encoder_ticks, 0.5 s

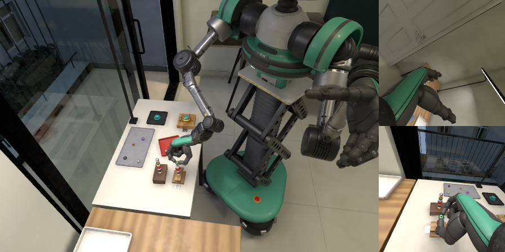R joints 59 11 -85 83 14 -97 147, 530 3 102, 43 20 -88, 42 -91 0, 3, tips 18 33 106, 18 58 109, 6 43 69, -10 41 61, -21 40 55. L joints 44 23 24 129 15 -94 105, 477 416 612, 95 -30 6, -30 -90 31, 96, tips 15 12 123, 21 -106 124, 4 -106 125, -13 -107 122, -28 -104 102. Torso joints 348. Camera 821 504 912, -41 -56 -72, -78 62 -4
2721,2176,1076,2995,2211,950,3720,3,18,33,106,18,58,109,6,43,69,-10,41,61,-21,40,55,2549,2309,2320,3521,2214,974,3246,96,15,12,123,21,-106,124,4,-106,125,-13,-107,122,-28,-104,102,348

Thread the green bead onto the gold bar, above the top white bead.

2707,2170,1070,2973,2199,969,3726,2,17,33,106,18,57,108,6,43,68,-10,40,61,-21,40,55,2549,2309,2320,3521,2214,974,3246,96,15,12,123,21,-106,124,4,-106,125,-13,-107,122,-28,-104,102,348
